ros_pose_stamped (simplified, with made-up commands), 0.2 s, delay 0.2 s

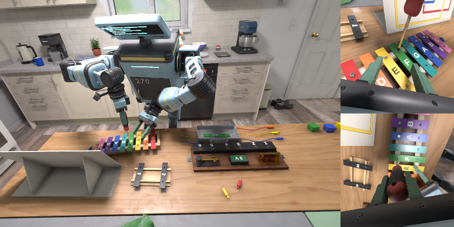R 490 2 203, 0 2 -100, -79 -61 -1, 32. L 431 32 72, 76 -36 -54, -43 -90 0, 60. Base. Camera 1067 397 637, -81 -23 -53, -24 97 -5
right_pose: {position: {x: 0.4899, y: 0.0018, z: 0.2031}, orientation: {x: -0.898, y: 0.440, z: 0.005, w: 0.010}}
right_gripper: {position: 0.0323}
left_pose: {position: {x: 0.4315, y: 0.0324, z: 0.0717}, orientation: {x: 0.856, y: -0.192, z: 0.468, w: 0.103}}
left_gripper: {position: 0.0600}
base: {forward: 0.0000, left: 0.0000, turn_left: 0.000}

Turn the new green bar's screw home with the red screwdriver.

right_pose: {position: {x: 0.4899, y: 0.0018, z: 0.2097}, orientation: {x: -0.870, y: 0.493, z: 0.005, w: 0.010}}
right_gripper: {position: 0.0004}
left_pose: {position: {x: 0.4320, y: 0.0324, z: 0.0712}, orientation: {x: 0.857, y: -0.192, z: 0.468, w: 0.103}}
